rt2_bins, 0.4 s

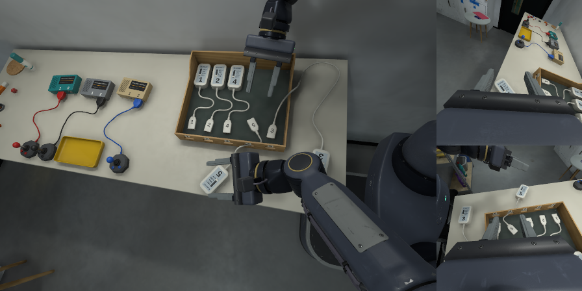R 519 -237 175, 13 77 -63, 99 -11 6, 45. L 602 6 145, 88 9 -47, 21 -96 20, 68. Camera 484 75 672, 22 -28 -94, -97 -18 -17

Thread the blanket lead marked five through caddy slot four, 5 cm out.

0 141 128 95 118 134 196 151 141 117 94 130 168 191 98
